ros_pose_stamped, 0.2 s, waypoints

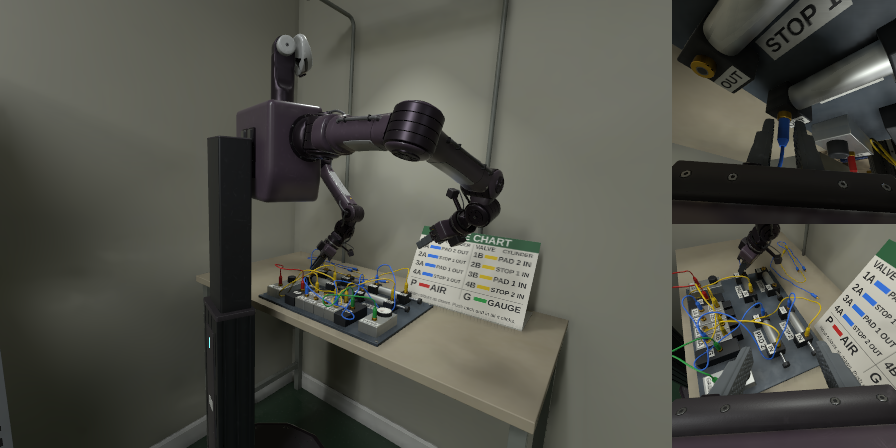R 399 -316 1130, 10 82 -56, 99 -6 9, 70. L 291 196 922, -52 27 -81, -45 -89 -1, 21. Base. Camera -381 -991 1339, 54 83 -16, 84 -54 4
right_pose: {position: {x: 0.3986, y: -0.3157, z: 1.1299}, orientation: {x: -0.628, y: -0.621, z: -0.369, w: 0.289}}
right_gripper: {position: 0.0697}
left_pose: {position: {x: 0.2912, y: 0.1965, z: 0.9219}, orientation: {x: -0.925, y: 0.221, z: 0.299, w: 0.076}}
left_gripper: {position: 0.0212}
base: {forward: 0.0000, left: 0.0000, turn_left: 0.000}

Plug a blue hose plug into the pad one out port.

right_pose: {position: {x: 0.3986, y: -0.3157, z: 1.1297}, orientation: {x: -0.628, y: -0.621, z: -0.368, w: 0.289}}
left_pose: {position: {x: 0.2913, y: 0.1964, z: 0.9219}, orientation: {x: -0.925, y: 0.221, z: 0.298, w: 0.075}}
left_gripper: {position: 0.0236}
base: {forward: 0.0000, left: 0.0001, turn_left: 0.000}
